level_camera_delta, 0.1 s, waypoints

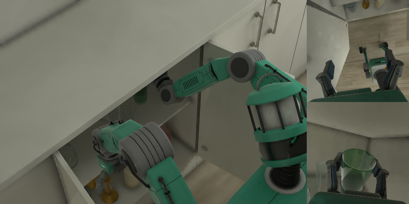R -95 1326 1417, -55 -20 81, 83 0 56, 72. L -170 1370 882, 0 100 0, 69 0 73, 116. Base. Camera 1600, -2 75 66, 100 3 0

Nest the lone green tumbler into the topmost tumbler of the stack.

R498502506500500500490 L500501500500500500500 B500500500
